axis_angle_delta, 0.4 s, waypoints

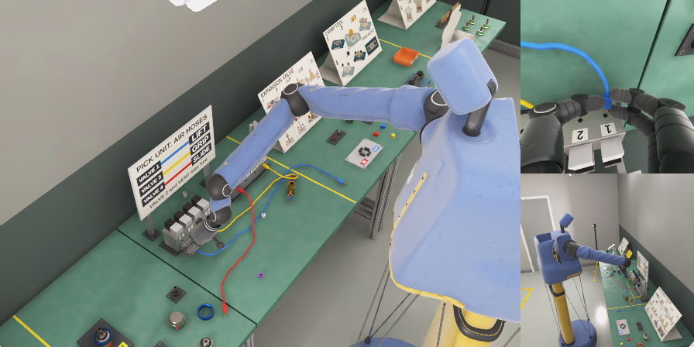R 860 -48 47, 47 1 -88, 42 88 23, 7, tips 0 -15 158, 15 13 159, -15 15 161. Camera 312 1094 1699, 17 -68 -71, -97 -24 0

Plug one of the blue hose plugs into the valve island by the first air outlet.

position: 1.5 -1.1 0.0; rotation: -0.50 0.40 -0.77 0.1; gripper: 0.0; thumb: 0.0 1.2 -0.7; index: 0.0 -0.8 -0.5; middle: 0.0 -1.3 -0.8
